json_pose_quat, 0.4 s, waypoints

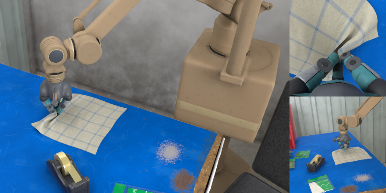R 496 501 750, 0 1 -100, 100 4 0, 7, tips 0 -8 118, 14 8 123, -15 8 123. Camera -71 1281 1472, 26 -78 -57, -92 -37 9
{"arm": {"position": [0.496, 0.501, 0.750], "rotation": [0.002, -0.694, -0.720, -0.002], "gripper": 0.007, "thumb": [0.000, -0.008, 0.118], "index": [0.014, 0.008, 0.123], "middle": [-0.015, 0.008, 0.123]}}

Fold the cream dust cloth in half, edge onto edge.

{"arm": {"position": [0.464, 0.500, 0.756], "rotation": [0.003, -0.694, -0.720, -0.002], "gripper": 0.000, "thumb": [0.000, 0.003, 0.111], "index": [-0.001, -0.001, 0.113], "middle": [0.001, -0.001, 0.113]}}
